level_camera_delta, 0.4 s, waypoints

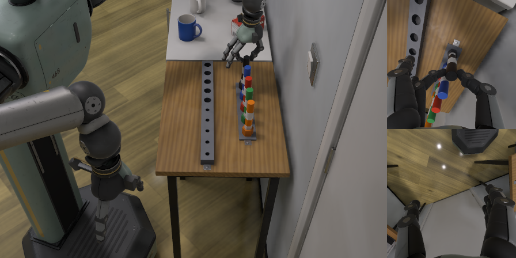R -179 851 563, 0 100 0, 35 0 94, 126, tips 0 -75 145, 23 74 147, 0 74 147, -23 74 147. L 185 1005 1306, -3 100 0, 97 2 26, 17, tips 0 18 144, 23 -78 145, 0 -17 146, -23 -77 145. Base. Camera 1156, -1 73 69, 100 1 0

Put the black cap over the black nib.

R501500500 L500501501500500500503t500501500i500499499m500499500r500500500 B500500500
